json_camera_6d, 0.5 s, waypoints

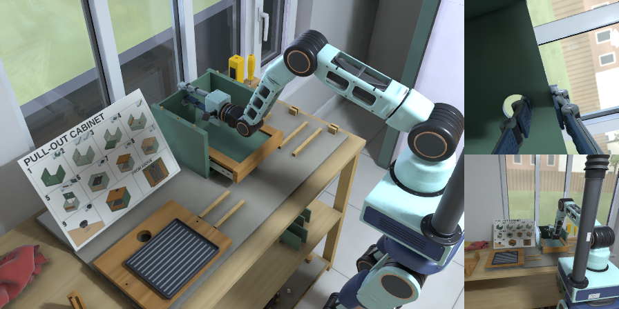R -160 -214 1600, -77 -42 49, -2 -74 -67, 29. Base. Camera 1119, 0 -73 -68
{"arm": {"position": [-0.160, -0.214, 1.600], "rotation": [-0.643, 0.521, -0.562, -0.017, -0.743, -0.669], "gripper": 0.029}, "base": [0.000, 0.000, 0.000]}

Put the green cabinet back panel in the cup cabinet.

{"arm": {"position": [-0.159, -0.214, 1.601], "rotation": [-0.647, 0.514, -0.563, -0.016, -0.748, -0.664], "gripper": 0.045}, "base": [0.001, 0.000, 0.000]}
